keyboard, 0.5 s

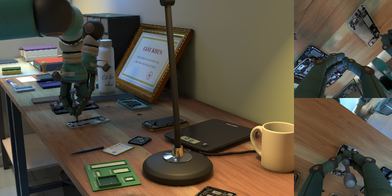R -224 334 1194, 1 100 0, -87 0 50, 3, tips 0 -9 145, 12 9 146, -12 13 146. L -231 335 1341, -20 95 -23, -33 -29 -90, 0, tips 0 6 145, 12 -4 146, -12 -3 146. Base. Camera 391, -1 25 97, 100 2 0

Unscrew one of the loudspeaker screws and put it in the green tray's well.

R> f1 s1 x3 thumb 0 6 -4 index 0 -5 -2 middle 0 -5 -3
